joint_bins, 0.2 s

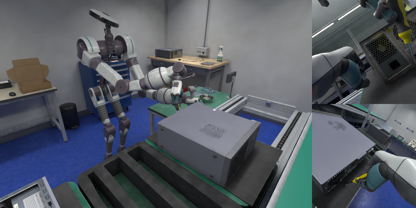R joints 77 -7 -28 63 -20 -115 89, 894 -29 1003, 8 2 -100, 28 -96 0, 7, tips 23 38 153, 25 75 155, 9 56 79. L joints 51 -1 -2 73 -152 16 151, 1002 121 923, 78 -11 -62, -60 13 -79, 24, tips 21 -27 153, 22 -89 155, 9 -54 93. Torso joints 495. Base. Camera 1519 -888 1496, -63 66 -41, 72 69 -1

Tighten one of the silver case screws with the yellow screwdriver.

130 130 123 126 134 128 132 0 128 128 128 128 128 128 128 128 128 128 128 128 128 128 128 128 51 128 128 128 128 128 128 128 128 128 128 128 128 128
